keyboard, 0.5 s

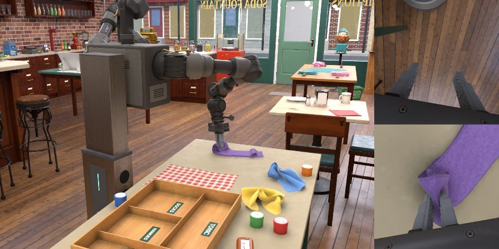R 171 617 1843, 10 99 -12, 63 -16 -76, 12. L -255 409 2157, 0 100 0, -85 0 52, 59. Base. Camera 657, 0 26 96, 100 0 0

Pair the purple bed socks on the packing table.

R> d6 r12 s10 i11 q9 j11 x4
